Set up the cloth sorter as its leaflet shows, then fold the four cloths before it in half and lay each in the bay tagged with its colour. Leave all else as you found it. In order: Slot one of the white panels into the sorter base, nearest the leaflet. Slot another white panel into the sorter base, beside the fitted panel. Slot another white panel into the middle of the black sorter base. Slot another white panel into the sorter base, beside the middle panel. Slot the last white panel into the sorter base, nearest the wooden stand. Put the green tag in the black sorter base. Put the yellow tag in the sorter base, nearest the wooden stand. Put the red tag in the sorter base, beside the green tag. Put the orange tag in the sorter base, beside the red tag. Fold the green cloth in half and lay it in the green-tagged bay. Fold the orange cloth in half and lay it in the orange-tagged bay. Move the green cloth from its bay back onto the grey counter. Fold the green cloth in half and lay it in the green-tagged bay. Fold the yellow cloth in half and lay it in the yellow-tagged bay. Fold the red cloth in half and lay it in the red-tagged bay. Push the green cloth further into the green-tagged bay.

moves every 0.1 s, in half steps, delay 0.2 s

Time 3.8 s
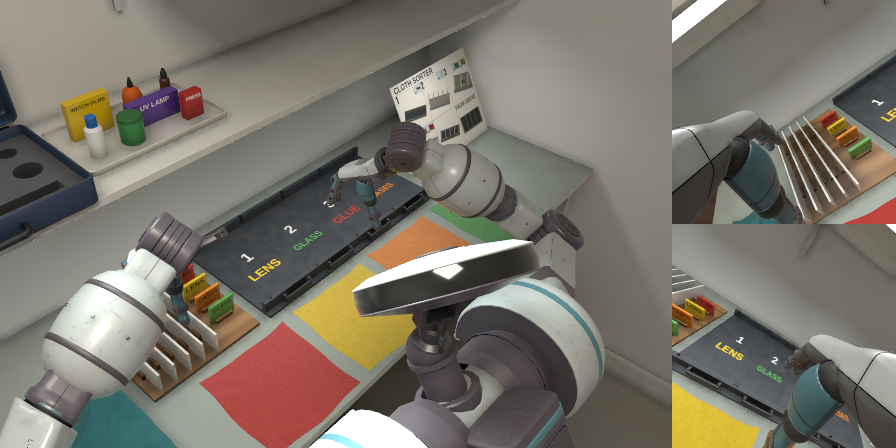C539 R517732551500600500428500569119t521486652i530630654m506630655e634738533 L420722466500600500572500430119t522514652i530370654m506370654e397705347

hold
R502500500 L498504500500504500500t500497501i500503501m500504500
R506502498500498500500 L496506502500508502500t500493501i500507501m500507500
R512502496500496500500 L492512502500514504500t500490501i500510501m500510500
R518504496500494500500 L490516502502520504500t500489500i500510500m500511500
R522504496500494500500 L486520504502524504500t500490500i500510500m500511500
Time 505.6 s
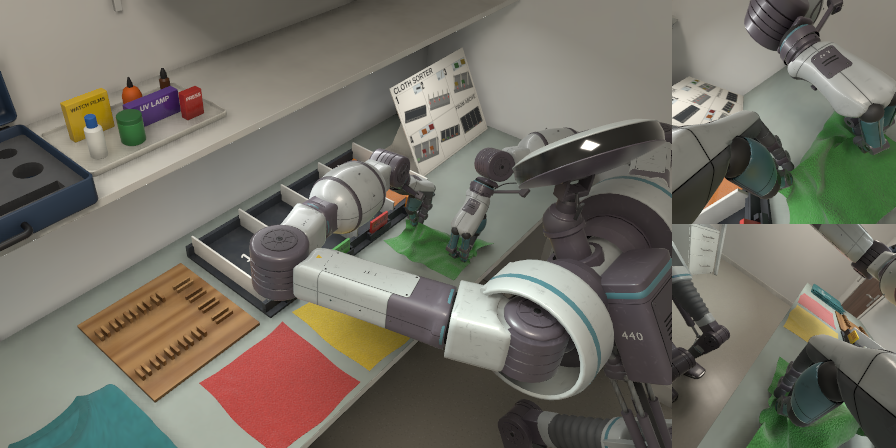C539 R593778565498600498434498425000t521549652i532563655m506563654e719719610 L562768589502600502434503425000t522449653i531434655m506438654e479707477

Ri492487494
Rm501491496
hold
Ri497484493
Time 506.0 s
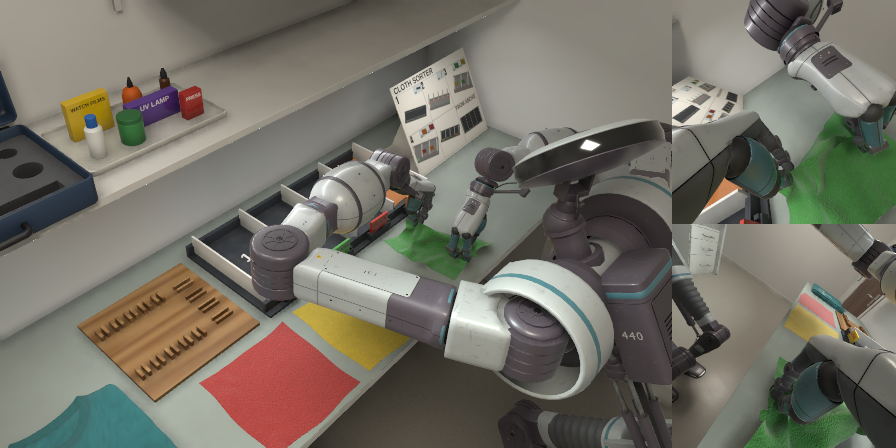C539 R593778565498600499434498425000t520551652i533560654m506564654e719718610 L562768589502600502434503425000t522449653i531434655m506438654e479707477

Rt506523491
hold
Ri502482493
hold
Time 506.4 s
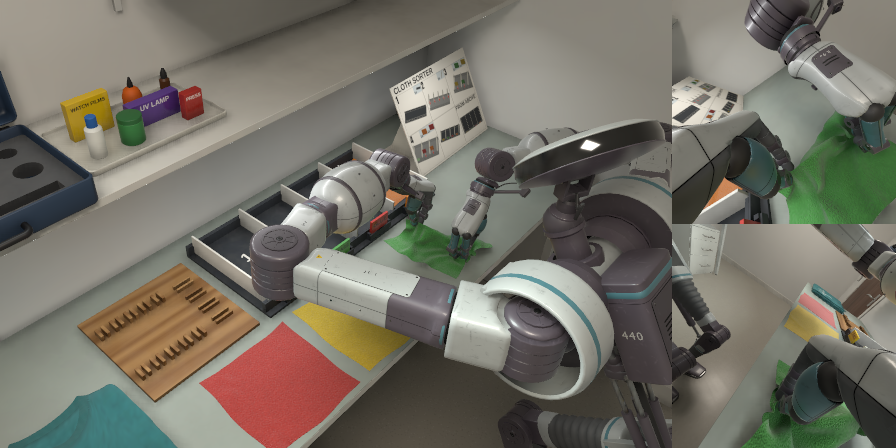C539 R593778565498600499434498425000t517550652i527562654m506564654e719718610 L562768589502600502434503425000t522449653i531434655m506438654e479707477

hold
Rm500490495
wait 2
R498504502t508525490
R498498502i502482492
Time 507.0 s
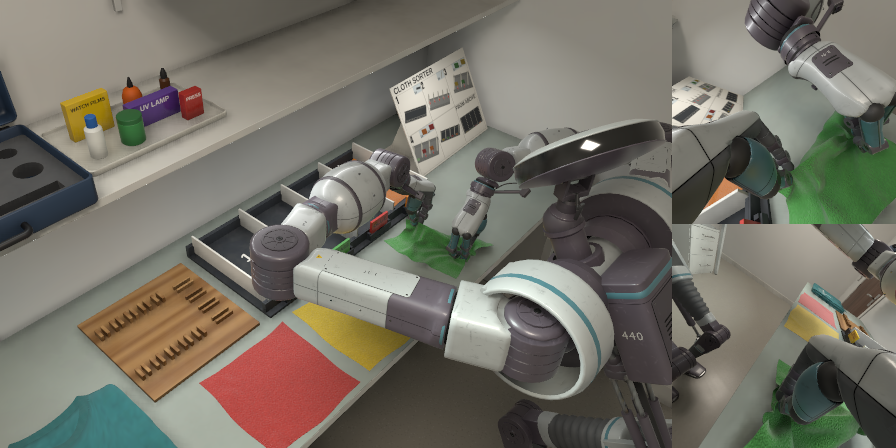C539 R593778565499600499434498425000t516550652i526562654m505564654e719718610 L562768589502600502434503425000t522449653i531434655m506438654e479707477

R498492500
R498488498i500482492
R498482496i495486493 L500498500
R500478496i494487494m502491496 L502494500
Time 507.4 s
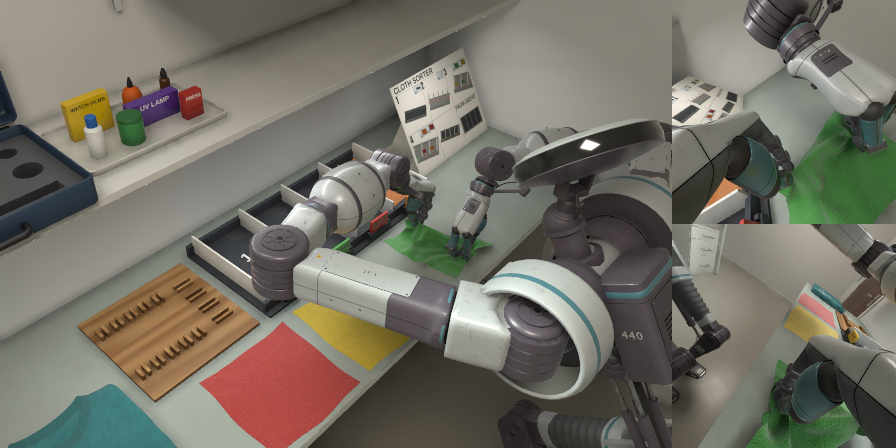C539 R593777565499600499434498425000t519550652i534559654m505563654e719718610 L562768589502600502434503425000t522449653i531434655m506438654e479707477

R498478496i497484493 L502494500
R498478494 L500494502
R496478494 L500494502
R496478494i495487494 L500492502
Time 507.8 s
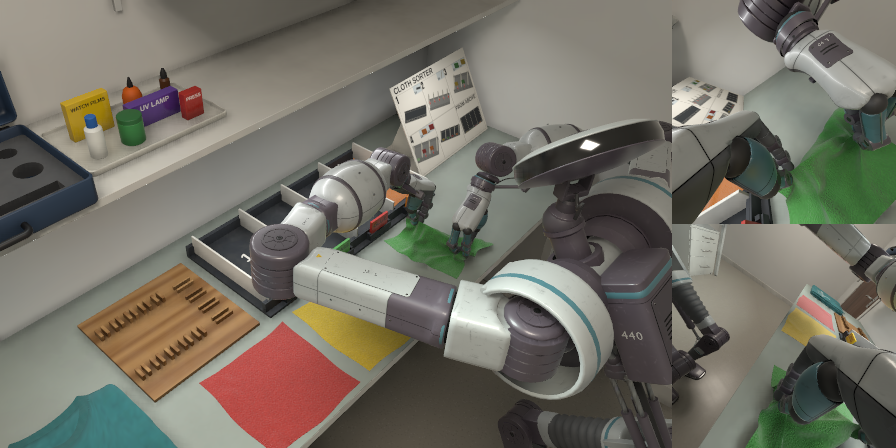C539 R593773564499600499434498425000t518551652i532560654m505564655e718718610 L562767589502600502434503425000t522449653i531434655m506438654e479706477

R496478494i494488495 L502492500
R498480494i496487494 L502492500
R498482496i502484493 L502494500
R498486496t509523491m501489494 L500496502
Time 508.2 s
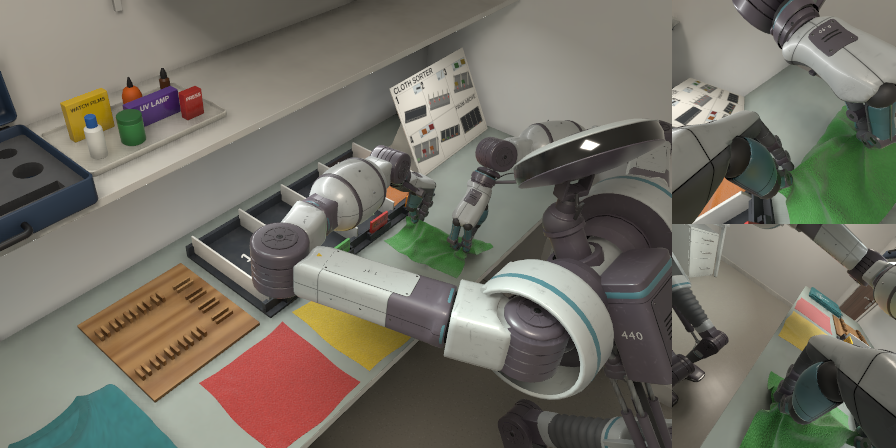C539 R592768563499600499434498425000t515551652i527560654m506564655e717717611 L562765590502600502434503425000t522449653i531434655m506438654e479705477

R498488498 L500498502
R498492498 L500498500
hold
hold
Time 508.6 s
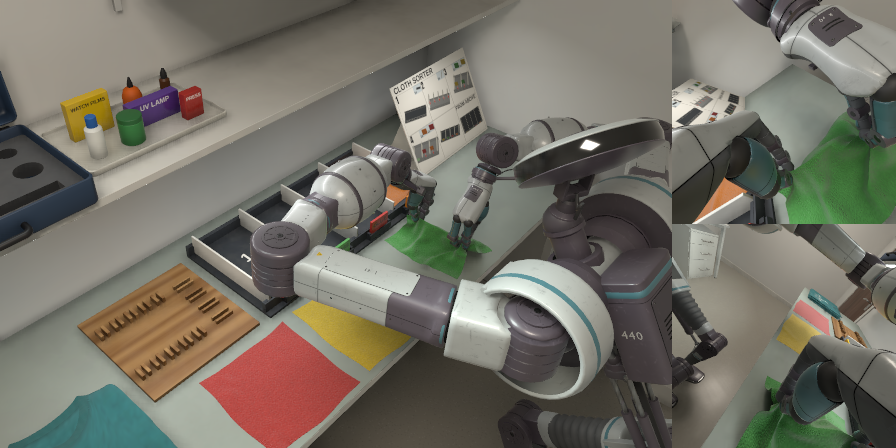C539 R592765562499600499434498425000t514551652i526561654m505564656e716717611 L562764590502600502434503425000t522449653i531434655m506438654e479705477

hold
R500496500 L500496500
R500492498 L498492500
R498488496 L498488500
R498484494 L496486498
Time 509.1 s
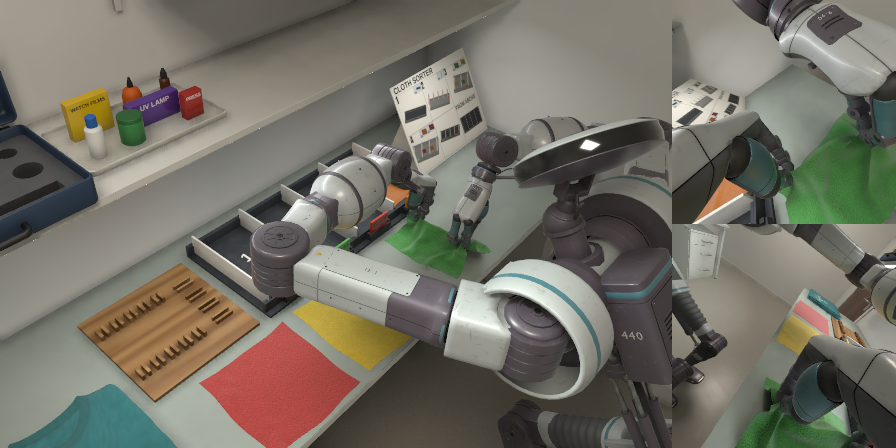C539 R592764562499600498434498425000t514551652i526561654m505564656e716717612 L562764590502600502434503425000t522449653i531434655m506438654e479705477

R498480494 L496480498
R498478494e496488504 L496476498
R498476492 L496474496
R498476492 L494476496
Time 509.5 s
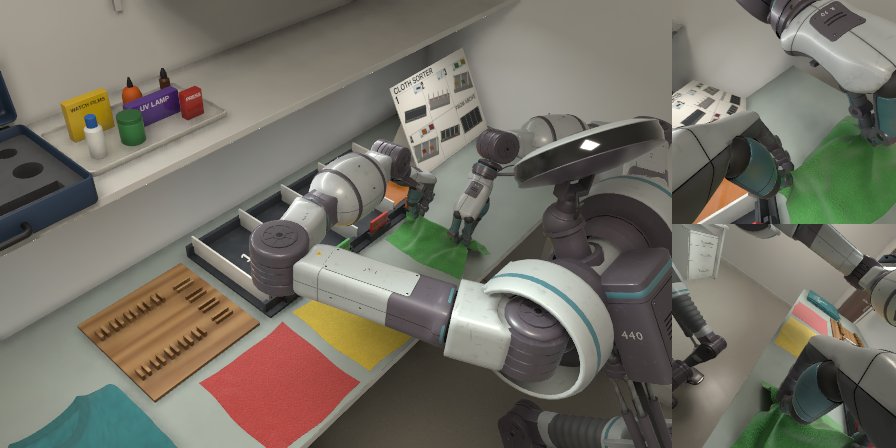C539 R591761561499600499434498425000t514551652i526561654m505564656e715716612 L562761589502600502434503425000t522449653i531434655m506438654e479704477

R496478490 L492476494e498482494
R494478490 L492478494e498482494
R492478490 L492478494e496486490
R492478490 L490480492
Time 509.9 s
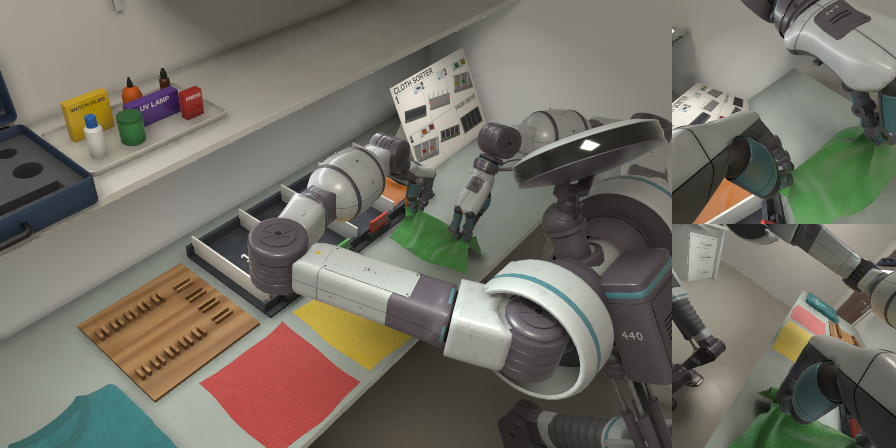C539 R591756559499600499434498425000t514551652i526561654m505564656e714714613 L560755589502600502434503425000t522449653i531434655m506438654e478701475

R492478490 L488478490
R492480488 L490480490
R490480488 L490478490
R490480488 L488480490
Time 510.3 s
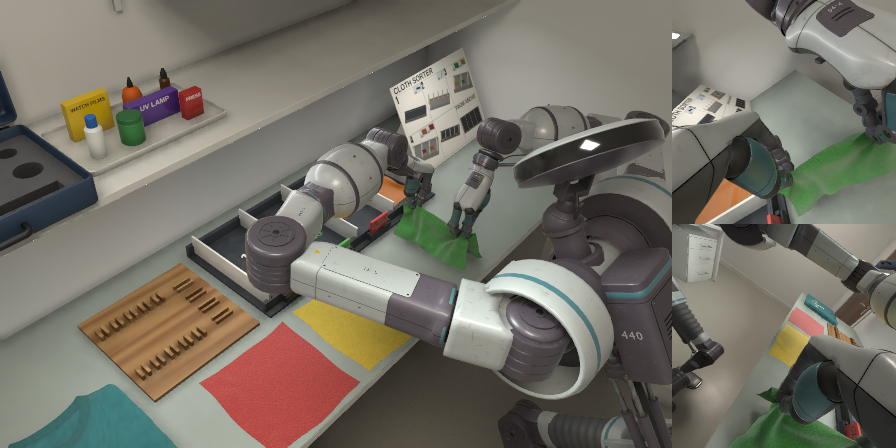C539 R589751557499600499434498425000t514551652i526561654m505564656e710714614 L558751587502600502434503425000t522449653i531434655m506438654e477698473

R490480488 L486480490
R490482488 L488482490
R490482490 L490484492
R492484492 L492486492
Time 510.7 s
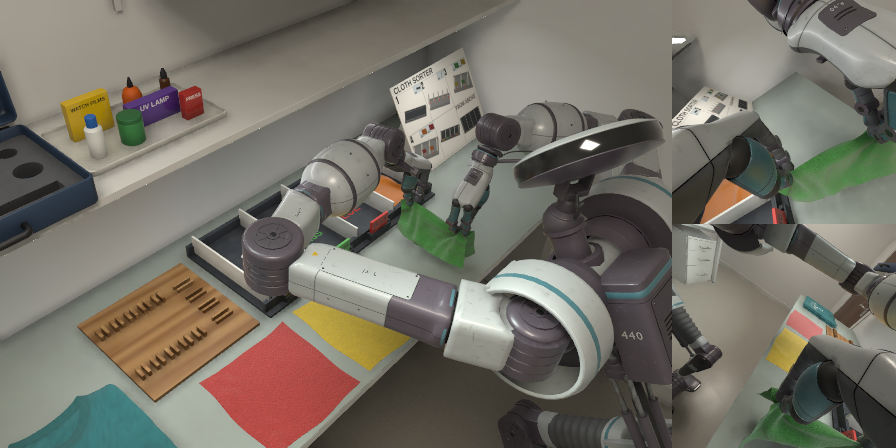C539 R588747554499600499434498425000t514551652i526561654m505564656e706714616 L556746585502600502434503425000t522449653i531434655m506438654e476697470

R494490494 L494488494
R496494494 L494492496
hold
hold
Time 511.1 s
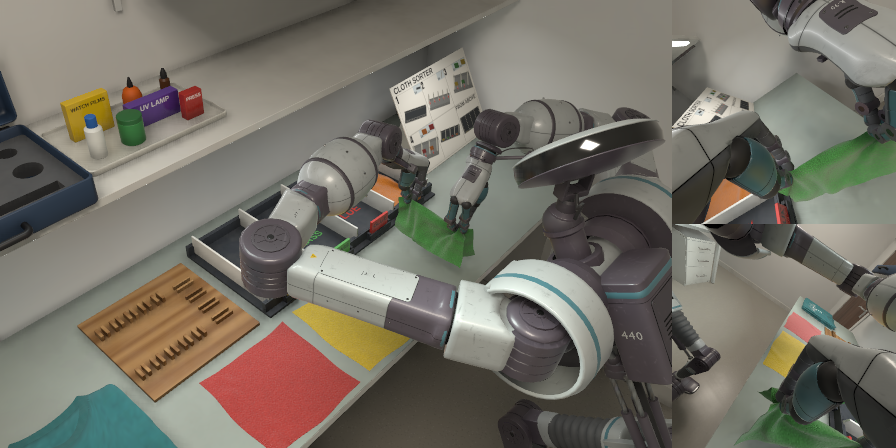C539 R586744552499600499434498425000t514551652i526561654m505564656e703714618 L554743583502600502434503425000t522449653i531434655m506438654e475696467

hold
hold
hold
hold
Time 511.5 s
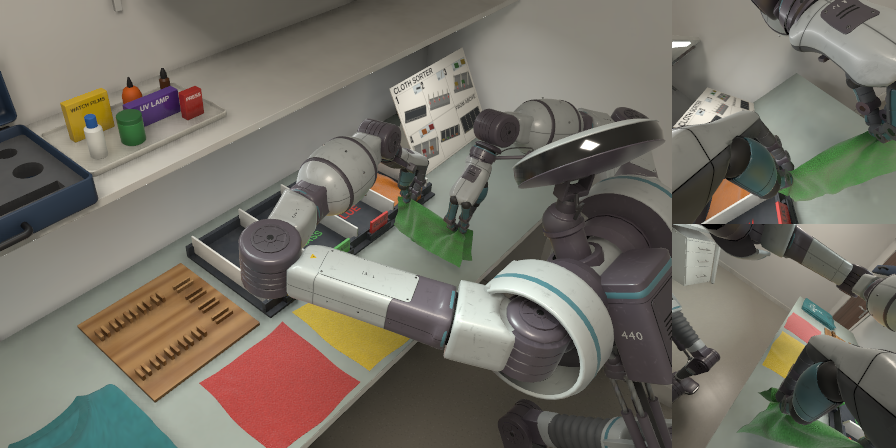C539 R586743552499600499434498425000t514551652i526561654m505564656e702714618 L554743583502600502434503425000t522449653i531434655m506438654e475696467

hold
hold
hold
hold
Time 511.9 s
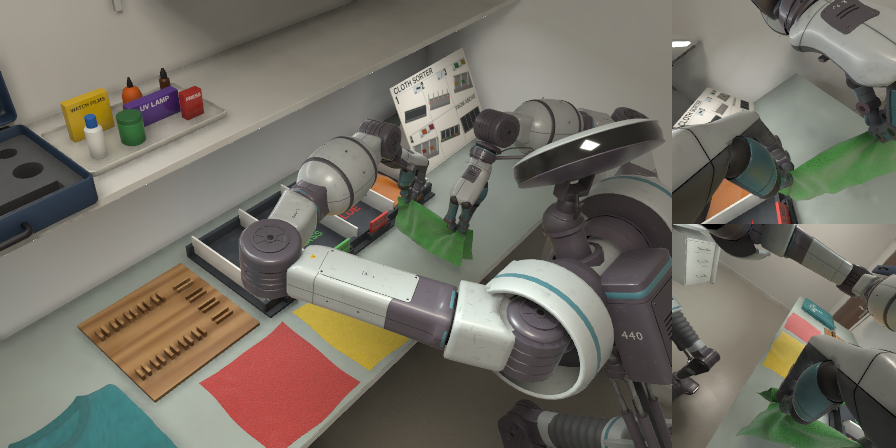C539 R586743552499600498434498425000t514551652i526561654m505564656e702714618 L554743583502600502434503425000t522449653i531434655m506438654e475696467

hold
hold
hold
R494496502498500502500 L494496500502500498500
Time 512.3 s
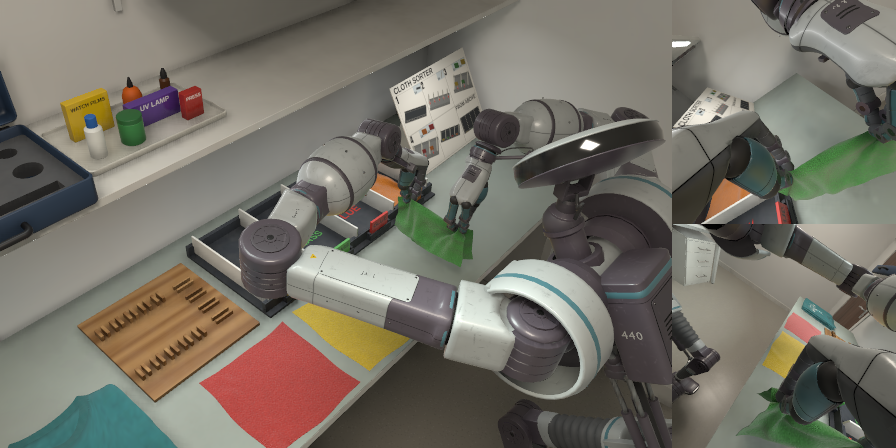C539 R586743552499600498434498425000t514551652i526561654m505564656e702714618 L554743583502600502434503425000t522449653i531434655m506438654e475696467

R486492504496500504500 L486494502506500496500e494504484
R478488506494500506500 L476492504508500492500e490512474
R472486508492500508500 L468490504510500488500
R466484512490500510500 L460486506514500486500
R462482514490500510500 L456484510516500486500
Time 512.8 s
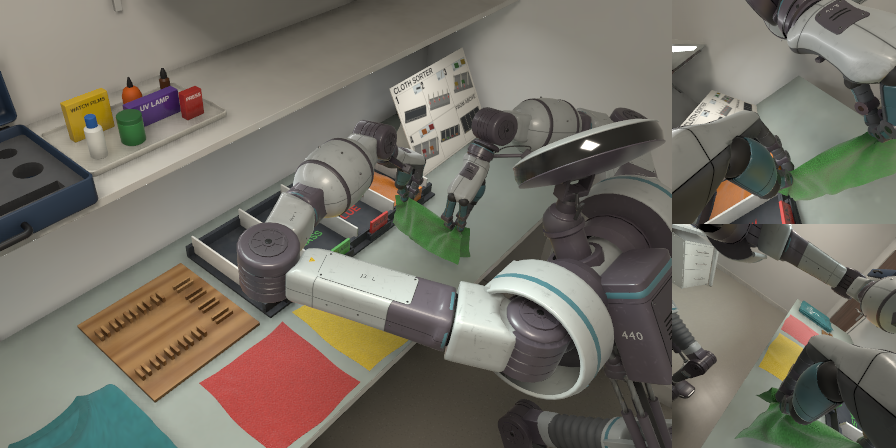C539 R583742553496600496434494425000t514551652i526561654m505564656e701714618 L551742583505600506434507425000t522449653i531434655m506438654e474697464

R460482516490500510500e482504506 L456486514514500488500
R458486522490500508500 L456490516512500490500
R460490524492500508500 L456492522510498490500e496524484
R460492526494500508500 L456494524508498492500
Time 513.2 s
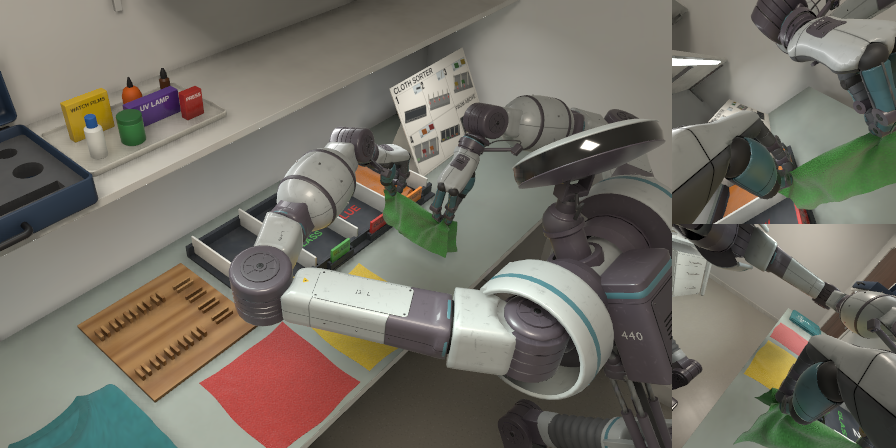C539 R575738555490599488435485426000t514551652i526560654m505564656e698716619 L543738585514598516435521427000t522449653i531434655m506438654e472705457

R460494528494502506500 L458494526506500496500
R460496528496502504500 L460498526504500498500
R462498530496500504500 L460500528
R462498530 L460498530502500498500e504504514
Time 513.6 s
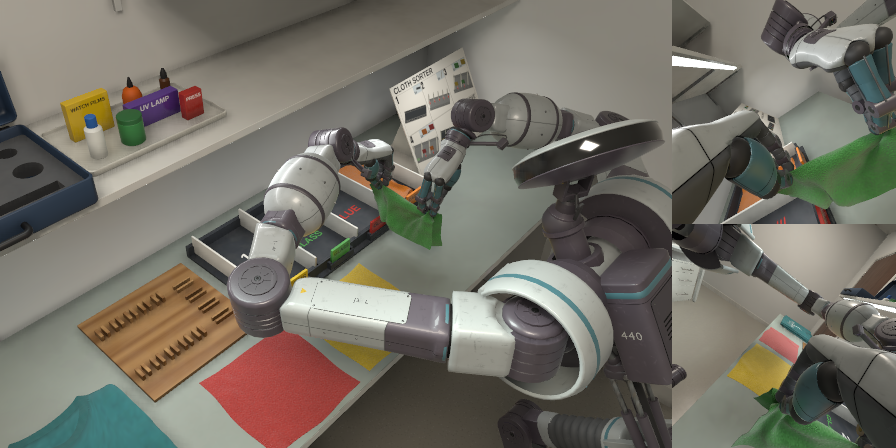C539 R566736560485597483435477427000t514551652i526560654m505564656e693718620 L534737590519596522437529428000t522449653i531434655m506438654e472710455

R462500530498500502500 L464498532502500500500
R462500532498500504500e474500506 L464500530502498500500
R462500532e476500506 L462500530
R462498532498502502500 L460500530504498500500
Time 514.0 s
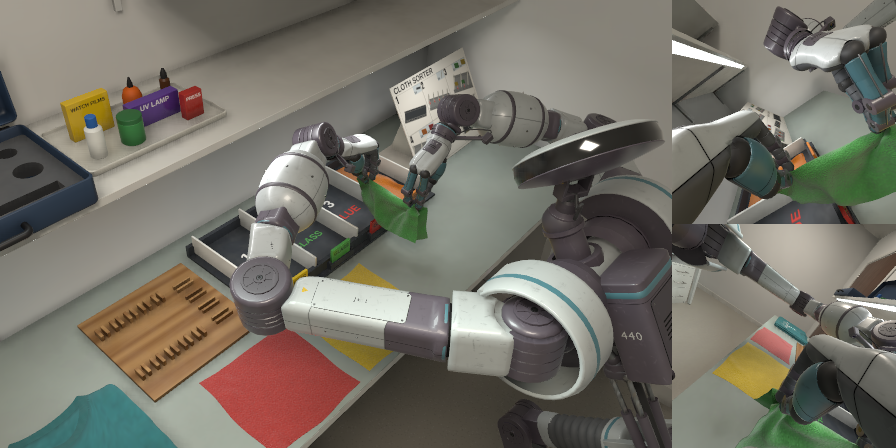C539 R557736566483597481436474428000t514551652i526560654m505564656e686721622 L525736596520595523437531429000t522449653i531434655m506438654e473711459

R462498530498502502500 L462500532
R462498530498500502500 L462502532
R462498530498500504500 L462500532502500502500
R462500532 L462498530e508496522
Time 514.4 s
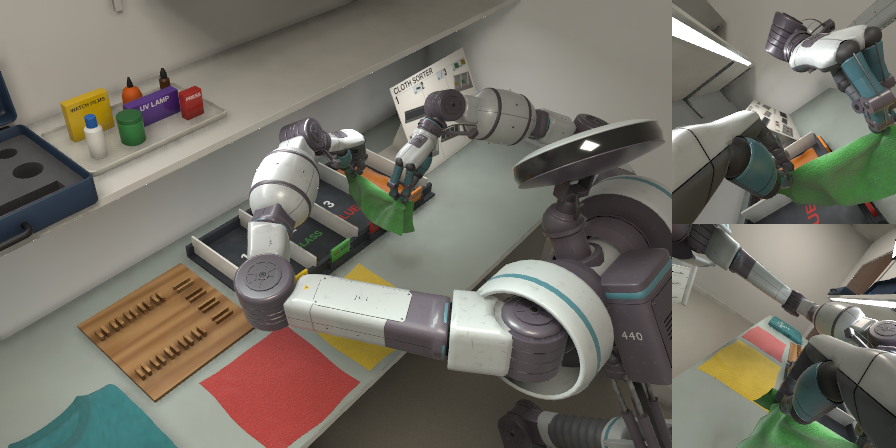C539 R549735572482596479436472428000t514551652i526560654m505564656e679722623 L517737602520595525438532429000t522449653i531434655m506438654e474713463

R464500532498500502500 L460498530e510498524
R464500530498500502500 L462498530502498500500e510500528
R462500530498502504500 L462502530e510500526
R462500532 L462500532e512500528
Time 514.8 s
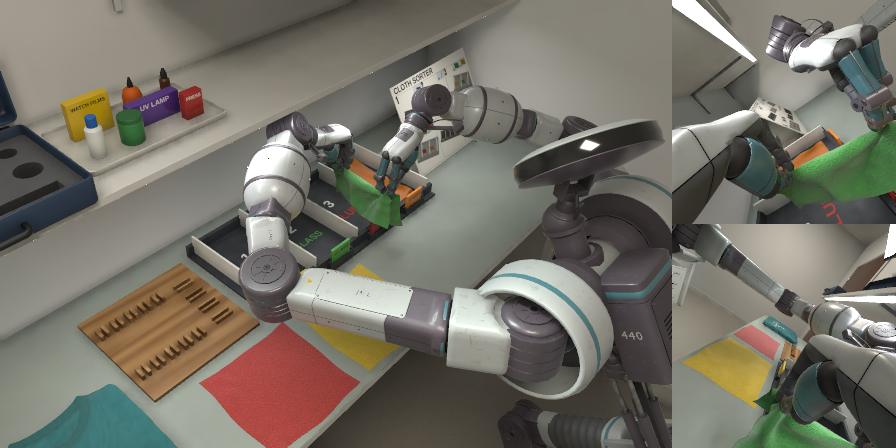C539 R541735579480595477437470428000t514551652i526560654m505564656e672724623 L508736609520595526437532429000t522449653i531434655m506438654e476714469

R462498532498500502500 L462498532502500500500e514500530
R462500530498500502500 L462500530504500500500e512498530
R462500530498500504500 L462500530
R462498532 L462500530502498502500
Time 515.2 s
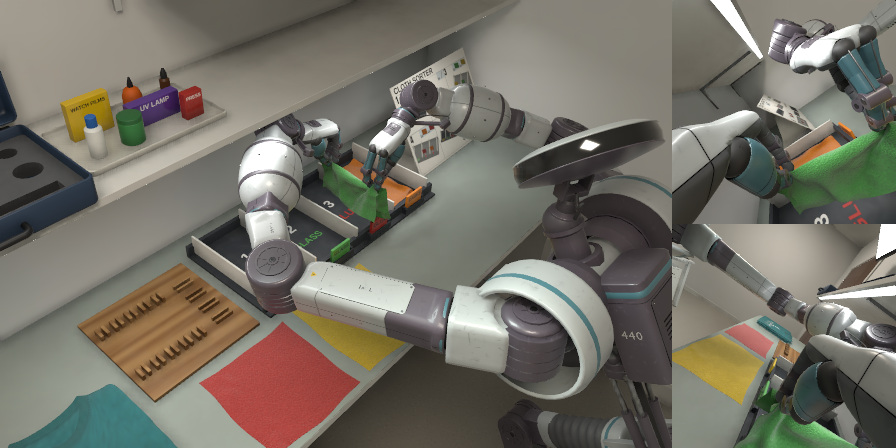C539 R533735585479595475437467429000t514551652i526560654m505564656e665725623 L500736615520594527438533429000t522449653i531434655m506439654e478714475

R462500532498502502500 L462500532
R462504530e466498500 L462502530
R464512528e466496500 L466510530498500506500
R466518526502500500500 L468516526494500510500
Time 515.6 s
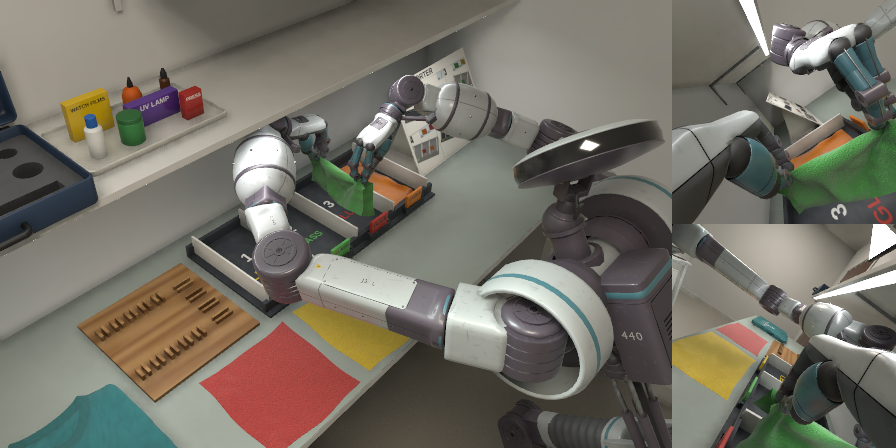C539 R524735591477594474438465430000t514551652i526560654m505564656e657726623 L492736621520594528438534429000t522449653i531434655m506439654e482714482

R476532516504500498500 L480526520488498514500
R486542508504500496500 L488536512484498516500
R492540500506500496500 L496536506484500516500
R496534498 L500528502486500514500e512480518
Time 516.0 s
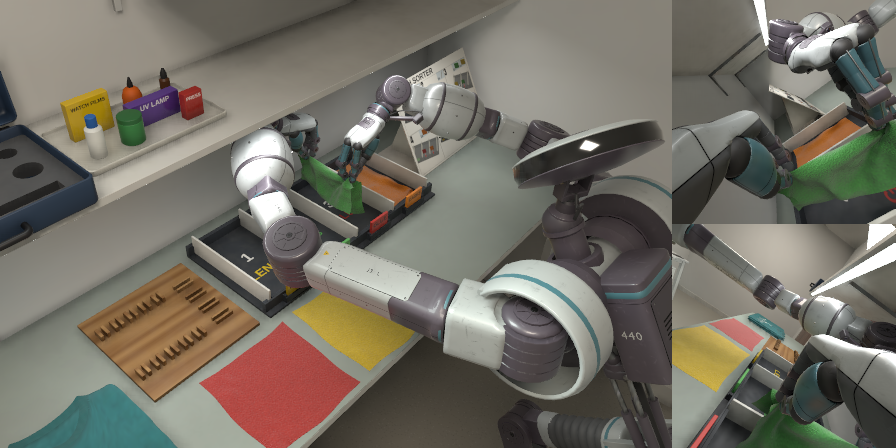C539 R517739596478594474438466430000t514551652i526560654m505564656e650727622 L485740626515596524436528428000t522449653i531434655m506438654e486711491

R498526496504502498500 L500522500490500510500e508484510
R500520498 L500514498494500508500
R500510498502500498500 L500508500496500504500
R500504500 L500502500
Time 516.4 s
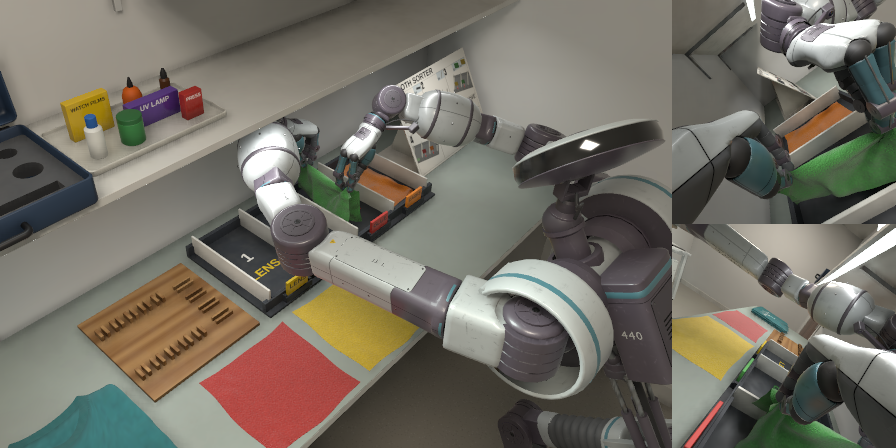C539 R516747596480595477437469429000t514551652i526560654m505564656e649729622 L484746626506599514435515426000t522449653i531434655m506438654e489708495

hold
hold
hold
hold
